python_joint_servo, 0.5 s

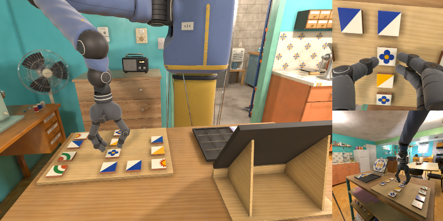R joints 100 47 -123 110 -63 -3 -134, 689 -309 913, 0 1 -100, 25 -97 -1, 38, tips 0 -31 177, 15 30 178, -15 29 178. Torso joints 817. Camera 1231 0 1296, -91 -15 -39, -16 99 -2
arm.servo_j([1.737, 0.819, -2.154, 1.915, -1.093, -0.047, -2.337])
arm.gripper.move(0.038)
arm.move_thumb(0.000, -0.031, 0.177)
arm.move_index(0.015, 0.030, 0.178)
arm.move_middle(-0.015, 0.029, 0.178)
torso.move(0.817)

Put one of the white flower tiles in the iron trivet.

arm.servo_j([1.705, 0.811, -2.158, 1.897, -1.072, -0.067, -2.347])
arm.gripper.move(0.039)
